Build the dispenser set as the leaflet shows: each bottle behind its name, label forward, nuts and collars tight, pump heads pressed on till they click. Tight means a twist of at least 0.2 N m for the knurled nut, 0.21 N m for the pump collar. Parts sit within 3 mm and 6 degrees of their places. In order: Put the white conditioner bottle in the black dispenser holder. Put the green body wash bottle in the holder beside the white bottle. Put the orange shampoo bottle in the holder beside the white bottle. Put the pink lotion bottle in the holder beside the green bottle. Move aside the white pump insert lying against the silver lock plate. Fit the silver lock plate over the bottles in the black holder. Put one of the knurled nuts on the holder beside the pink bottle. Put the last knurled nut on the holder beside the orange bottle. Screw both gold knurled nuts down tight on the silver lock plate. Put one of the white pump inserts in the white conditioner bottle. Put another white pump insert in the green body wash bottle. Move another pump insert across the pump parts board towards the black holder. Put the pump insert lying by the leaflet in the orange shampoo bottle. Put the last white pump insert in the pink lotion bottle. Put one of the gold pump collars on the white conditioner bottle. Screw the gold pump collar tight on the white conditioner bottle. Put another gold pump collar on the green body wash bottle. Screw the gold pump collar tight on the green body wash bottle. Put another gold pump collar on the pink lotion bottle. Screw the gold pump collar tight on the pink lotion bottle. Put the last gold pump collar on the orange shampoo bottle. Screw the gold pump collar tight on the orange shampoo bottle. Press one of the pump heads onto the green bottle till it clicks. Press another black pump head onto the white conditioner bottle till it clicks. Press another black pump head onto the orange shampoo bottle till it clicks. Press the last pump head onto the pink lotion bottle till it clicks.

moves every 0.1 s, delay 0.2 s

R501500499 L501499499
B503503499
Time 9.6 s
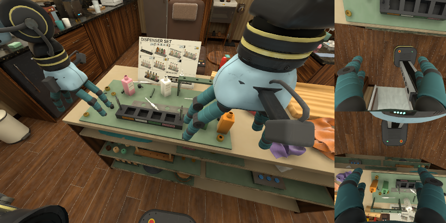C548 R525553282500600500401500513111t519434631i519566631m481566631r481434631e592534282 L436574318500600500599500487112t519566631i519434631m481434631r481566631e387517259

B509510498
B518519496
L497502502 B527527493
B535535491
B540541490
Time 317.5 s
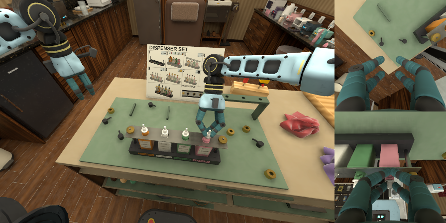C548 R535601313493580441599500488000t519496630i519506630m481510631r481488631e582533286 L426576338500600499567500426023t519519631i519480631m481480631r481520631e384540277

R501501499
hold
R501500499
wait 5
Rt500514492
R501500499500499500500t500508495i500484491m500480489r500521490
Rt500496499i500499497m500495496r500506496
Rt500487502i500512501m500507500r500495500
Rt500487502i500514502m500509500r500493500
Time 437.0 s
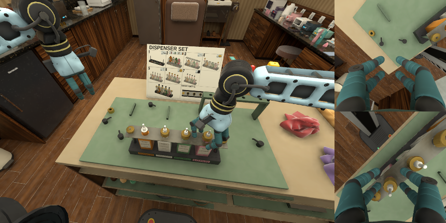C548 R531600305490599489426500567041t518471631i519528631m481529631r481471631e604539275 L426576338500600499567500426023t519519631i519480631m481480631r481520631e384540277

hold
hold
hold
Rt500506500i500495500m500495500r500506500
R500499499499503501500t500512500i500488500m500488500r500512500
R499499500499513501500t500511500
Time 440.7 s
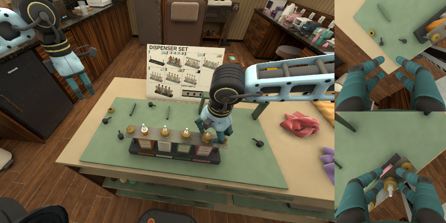C548 R537600312511599512574500432035t518474631i519525631m481527631r481474631e596522272 L426576338500600499567500426023t519519631i519480631m481480631r481520631e385540277

R493500501500436500500t500499500r500500499
R492499500501435500500r500501500
R492499498500435500500
R492500497500435501500
R493500495500435501500e510515499
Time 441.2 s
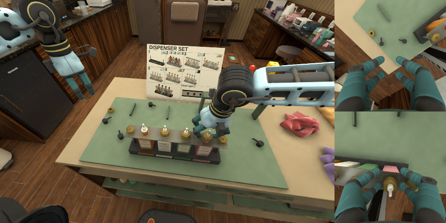C548 R533600313497599515598500519041t518472631i519529631m481529631r481471631e602528271 L426576338500600499567500426023t519519631i519480631m481480631r481520631e385540277

R494500494500435501500e508513500
R495499492500435501500e505512501
R496500491500435500500e504514503
R497500490500434500500e502515505
R499500490500434501500e500513506
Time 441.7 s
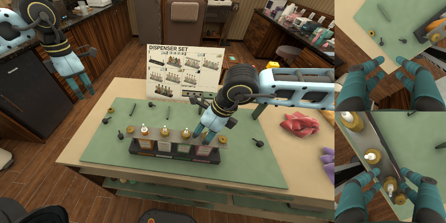C548 R530600310486599506541500591041t518471631i519529631m481529631r481471631e605534271 L426576338500600499567500426023t519519631i519480631m481480631r481520631e384540277

R501500490500434501500e499511506
R503500490500435501500e496509507
R504500491500437500500
R504499493500445500500
R504499495500456500500
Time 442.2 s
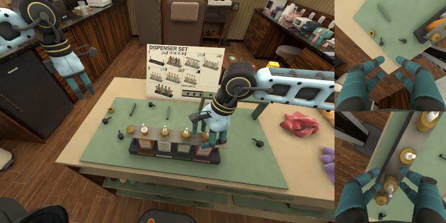C548 R531600306487599491441500581041t518471631i519529631m481529631r481471631e605538273 L426576338500600499567500426023t519519631i519480631m481480631r481520631e384540277

R503500496500472500500
hold
hold
R501499499500499500500
hold
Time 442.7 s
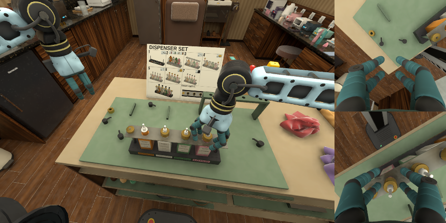C548 R531600305491599487418500558041t518471631i519529631m481529631r481471631e604540275 L426576338500600499567500426023t519519631i519480631m481480631r481520631e384540277

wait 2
R500500499500501500500t500512500i500488500m500488500r500512500
R499500499500504500500
R498500500500514500500t500502499i500497499m500496499r500503499
R498500501500527500500t500505497i500490496m500489496r500511496e503495496
R497500503500543500500t500510496i500482493m500479492r500521492
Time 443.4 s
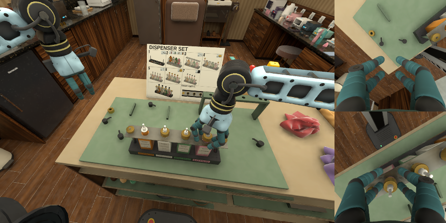C548 R531600305491599487420500560022t518481631i519520631m481522632r481478632e603540275 L426576338500600499567500426023t519519631i519480631m481480631r481520631e384540277

R497500505500555500500t500516494i500476489m500472488r500528488
R497500507501563500500t500511496i500483492m500473488
R499500507501566500500t500505498i500492496e502489493
R500499508501567500500e501487494
R502499507500566500500e499486495
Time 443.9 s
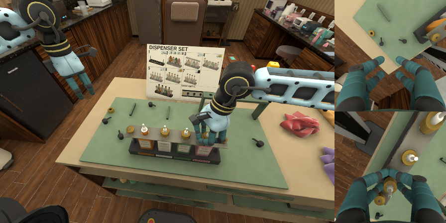C548 R530600308485599496478500597000t518491626i519503624m481521631r481479631e605537273 L426576338500600499567500426023t519519631i519480631m481480631r481520631e384540277

R503499506500557501500e497489497
R503499504500546500500
R502499502500529500500
hold
hold
